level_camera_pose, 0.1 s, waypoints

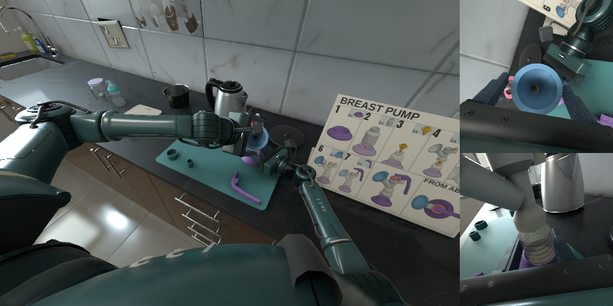R 92 473 481, -67 13 73, 74 0 67, 47. L 81 359 417, 64 57 51, -19 77 -61, 92. Base. Head 19 46. Camera 527, 0 72 70, 100 0 0
R523618370433513573574500567047 L520590354564557551481577439092 B500500500 E500500

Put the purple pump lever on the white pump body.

R523618370433512573574501567038 L518587353564557552481577439092 E500499
